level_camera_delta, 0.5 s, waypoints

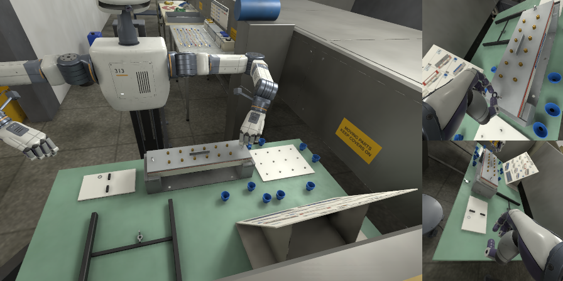R -522 516 485, 0 100 0, 99 0 -11, 10, tips 18 29 106, 18 65 108, 7 44 74, -10 40 66, -22 39 59. L 162 548 625, 0 100 0, 44 0 90, 3, tips 18 -33 107, 19 -58 108, 6 -45 65, -10 -42 57, -22 -41 52. Base. Camera 690, 3 65 76, 100 -5 0

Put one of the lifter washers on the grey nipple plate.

R500500500500500500499i500500500m500499499r500500500l501500500 L502521500500500500497t501497498i501504498m500500500r500500500l501501500
